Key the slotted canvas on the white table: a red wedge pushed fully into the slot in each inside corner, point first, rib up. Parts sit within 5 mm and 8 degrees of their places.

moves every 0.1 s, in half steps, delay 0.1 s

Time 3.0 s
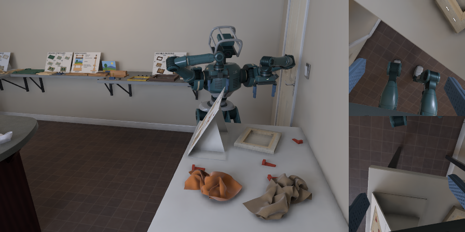C521 R567612668500600500599500514110e492568677 L632617640500600499401500486110e686573691

hold
R500496500 L500496500
R500488500e500488500 L500488500e500488500
R500478500e500476500 L500478500e500476500
R500468500e500466500 L500468500e500466500
R500458500e500460500 L500458500e500460500
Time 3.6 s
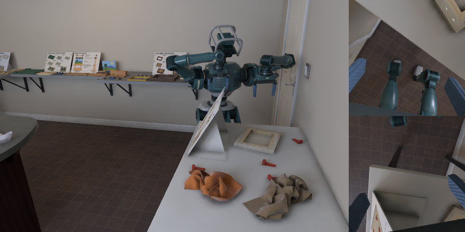C521 R567609668500600500599500514110e492564678 L632613640500600499401500486110e686569691

R500448500e502454500 L500446500e498454500
R500446500e502452500 L500446500e498452500
R500452500e500454500 L500452500e500454500
R500454500e500454500 L500454500e500454500
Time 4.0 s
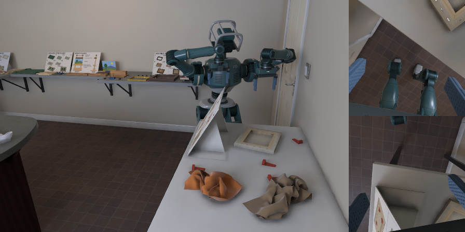C521 R567598668500600500599500514110e493554678 L632603640500600499401500486110e685559691

R500456500e500456500 L500456500e500454500
R500454500e500456500 L500456500e500456500
R500454500e500456500 L500456500e500456500
R500458500e500456500 L500458500e500456500
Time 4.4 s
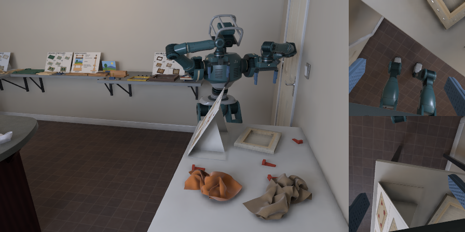C521 R567588668500600500599500514110e493545678 L632593640500600499401500486110e685550691

R500460500e500456500 L500458500e500456500
R500458500e500456500 L500456500e500456500
R500456500e500456500 L500456500e500456500
R500454500e500456500 L500454500e500456500
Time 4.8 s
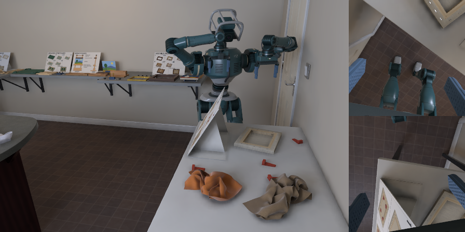C521 R567579668500600500599500514110e493536678 L632584639500600499401500486110e685541691

R500458500e500456500 L500458500e500456500
R500458500e500456500 L500458500e500458500
R500458500e500458500 L500458500e500458500
R500456500e500458500 L500458500e500458500
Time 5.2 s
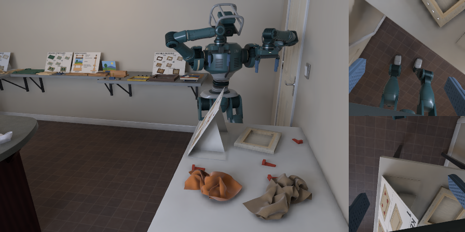C521 R567570668500600500599500514110e493527678 L632575640500600499401500486110e685532691

R500460500e500458500 L500460500e500458500
R500466500e498460500 L500466500e502460500
R500476500e498468498 L500476500e502468498
L500488500
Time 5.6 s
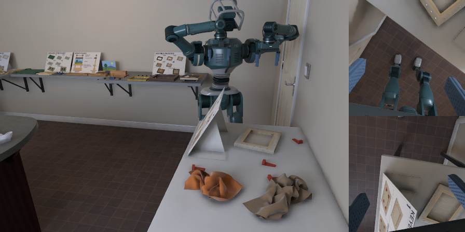C521 R567562668500600500599500514110e492519677 L632567640500600499401500486110e686523691

hold
hold
hold
hold
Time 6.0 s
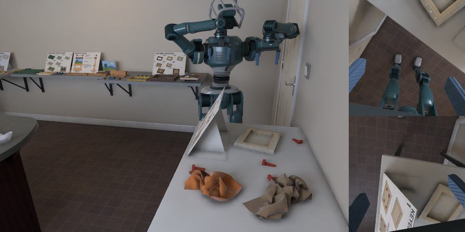C521 R567562668500600501599500514110e492518677 L632567639500600499401500486110e686523691

hold
R500498500 B500499500
B499496500
B498491500
B496486501
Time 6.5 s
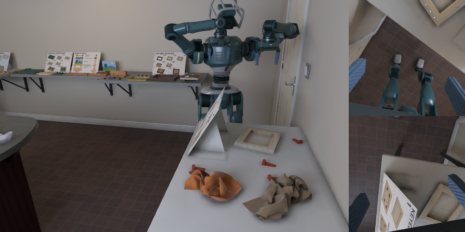C521 R565562668500600500599500514110e491518678 L631567640500600499401500486110e684523691

B495482501
B494479501
B494475501
B493472501
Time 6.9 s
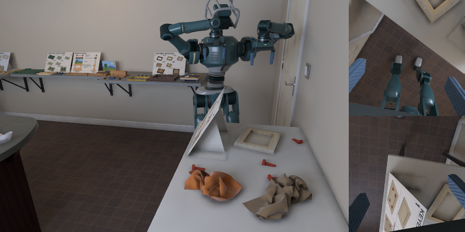C521 R557562669500600500599500514110e482518678 L622566641500600499401500486110e675523693

B492469501
B491466502
B491464502
L500500500 B490462502
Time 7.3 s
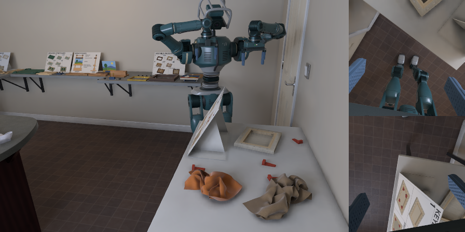C521 R543562670500600500599500515110e468518679 L608566643500600499401500485110e661523695

B490461502
B490460502
B490461502
B490461501
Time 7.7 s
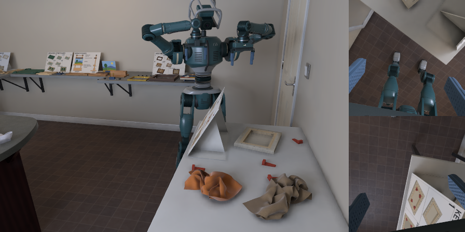C521 R526562672500600500599500515110e452518681 L592566645500600499401500485110e645523697

B490461501
B490462502
B491464502
B491466502
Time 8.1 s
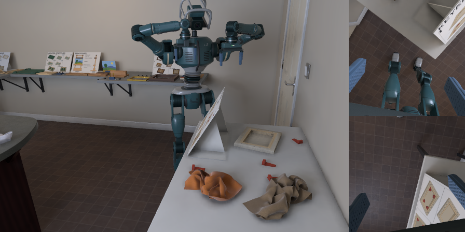C521 R510562674500600500599500516110e436518682 L576566647500600499401500484110e629523699

B492469501
B493472501
B494475501
B494478501
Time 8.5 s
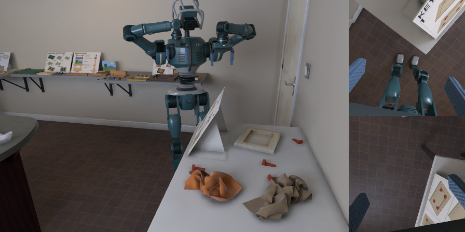C521 R498562675500600500599500516110e424518683 L564566648500600499401500484110e617523701

B495482501
B496486501
B498491501
B499495500
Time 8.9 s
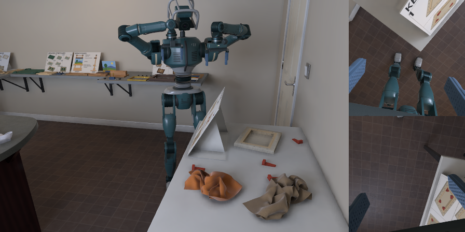C521 R492562675500600500599499516110e418518683 L558566649500600499401500484110e611523702

hold
B502497500
B506494501
B509489501
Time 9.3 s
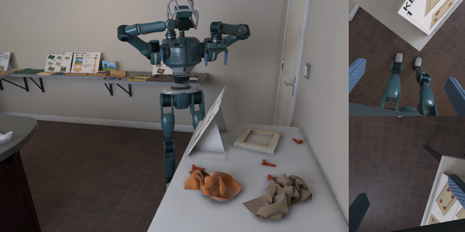C521 R491561675500600500599500517110e416518682 L557566648500600499401500484110e609523701

B512485501
B515482502
B518479503
B521476503
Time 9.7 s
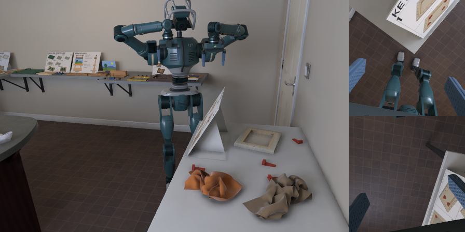C521 R485561667500600500599500517110e411518674 L552566641500600499401500483110e604523694

B523473503
B525471503
B527468503
B529466504
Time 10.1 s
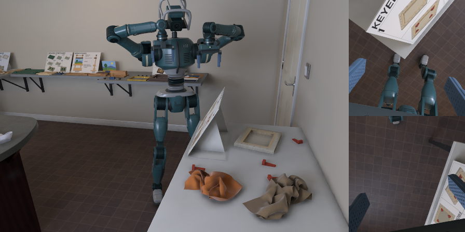C521 R476561655500600500598500518110e401518661 L543566629500600499402500482110e594523683

B531464504
B532463504
B533461504
B534460505
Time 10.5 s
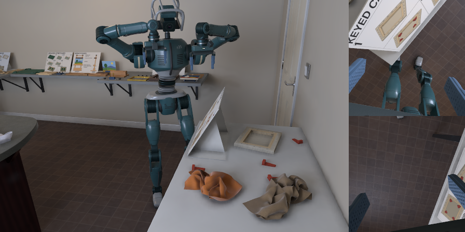C521 R464562639500600500598500519110e389518645 L531567614500600499402500481110e582523668

B535460505
B535460504
B535460504
B535460504
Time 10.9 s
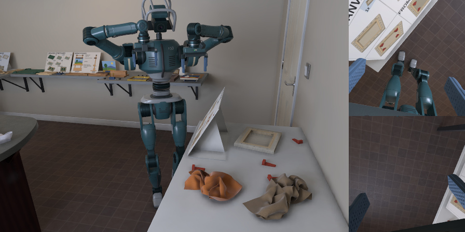C521 R453562623500600500598500520110e380518631 L520567599500600499402500480110e572523656

B534460505
B533461504
B532463504
B530465504
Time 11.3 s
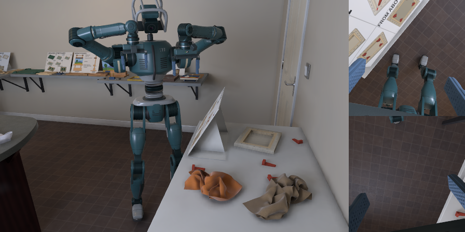C521 R439562604500600500598500522110e365518608 L507566581500600499402500479110e556523636

B528467504
B527468504
B525471503
B523474503
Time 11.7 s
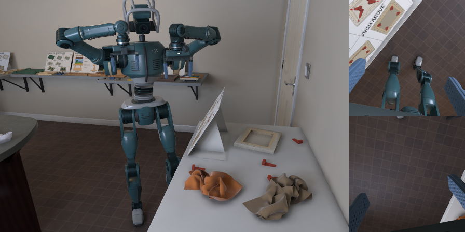C521 R430562590500600501597500523110e355518593 L497566567500600499403500478110e546523624

B520477502
B517480502
B514483502
B511487502
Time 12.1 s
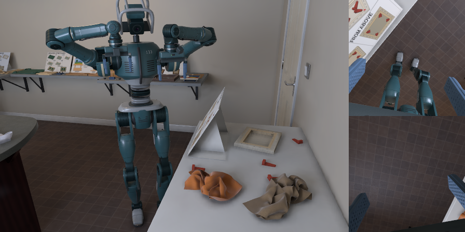C521 R423562580500600501597500523110e349518583 L491567558500600499403500477110e540523615

B508490501
B505494500
B503497500
B507500501
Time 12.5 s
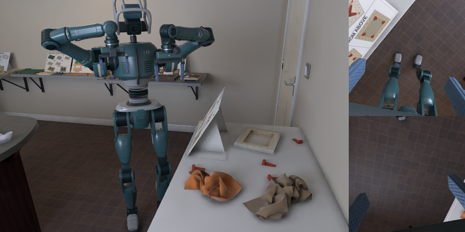C521 R421562577500600501597500523110e347518580 L489566555500600499403500477110e538523612

B516502501
B528503501
B540504502
B551504502
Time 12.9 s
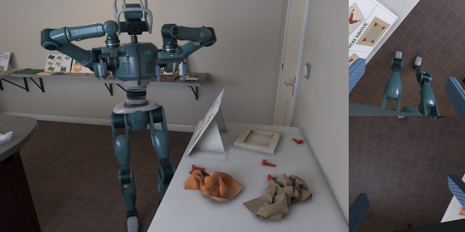C521 R425561568500600500597500524110e350518570 L493566546500600499403500477110e541523603

B558505503
B564505503
B567506503
B568506503
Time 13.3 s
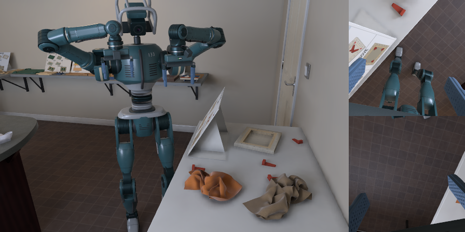C521 R434561543500600500597500525110e359518544 L502566522500600499403500476110e550523579

B567506503
B564506503
B558506503
B551505503
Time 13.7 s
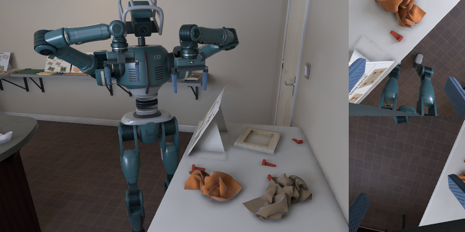C521 R444562517500600501597500525110e369518518 L512567496500600499403500475110e560523554

B542503502
B531502501
B519502501
hold
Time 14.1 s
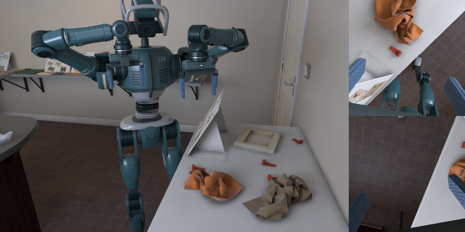C521 R449562503500600501597500526110e374518504 L517567483500600500403500474110e564523542

hold
hold
hold
hold
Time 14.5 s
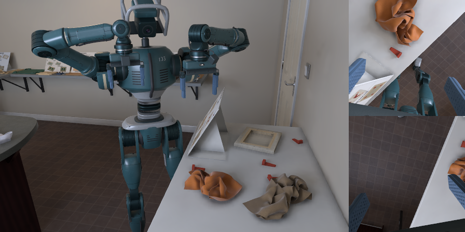C521 R449561504500600500597500526110e374518505 L517566484500600499403500474110e565523542

hold
hold
hold
hold
hold
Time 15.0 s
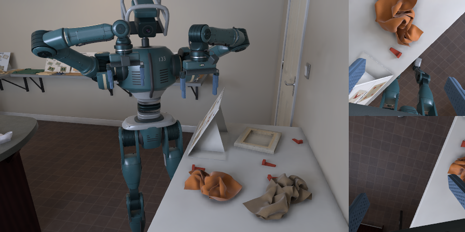C521 R449562504500600500597500526110e374518504 L518566484500600499403500474110e565523542

E510503
E534511
E568522
E601533
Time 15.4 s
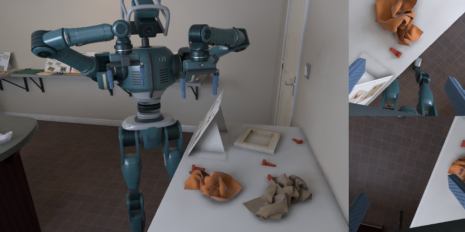C521 R449562504500600500597500526110e374518504 L518566484500600499403500474110e565523542

E623541
E629543
E617539
E589530
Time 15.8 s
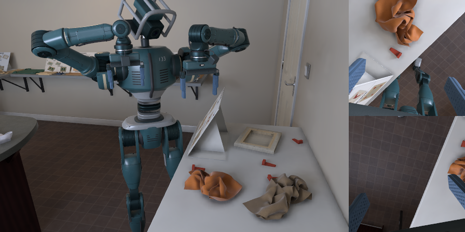C521 R449562504500600500597500526110e374518504 L518566484500600499403500474110e565523542

E553518
hold
hold
hold
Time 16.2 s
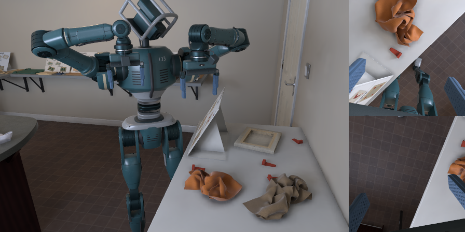C521 R449562504500600500597500526110e374518504 L518566484500600499403500474110e565523542

hold
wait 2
L519502510500500500460
L542506525500500500460
L571514542500498500460
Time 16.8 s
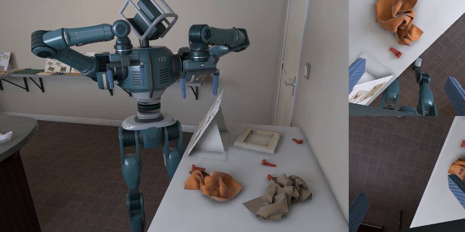C521 R449562504500600501597500526110e374518504 L520567485500600499403500474104e568524544

L592524556497494499460
L603534559496488497460
L603540559495482498460e569532593
L602546557494478497464e561538597
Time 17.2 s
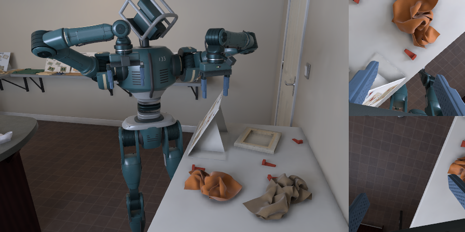C521 R449562504500600500597500526110e374518504 L539572496501600497405500468068e583530561

L602548557491474496500e552540599
L602550557493472495500
L599550557491470496500
L599552557492468493500
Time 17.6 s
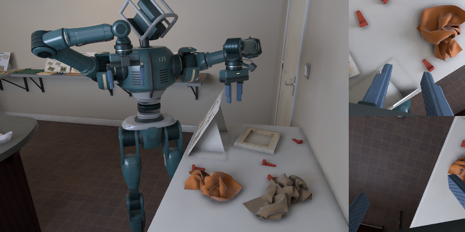C521 R449562504500600501597500526110e374518504 L560582508505599491413500451036e592540582

L602552557491466491500
L602554557491464491500
L600554558491464491500
L599554557492462489500
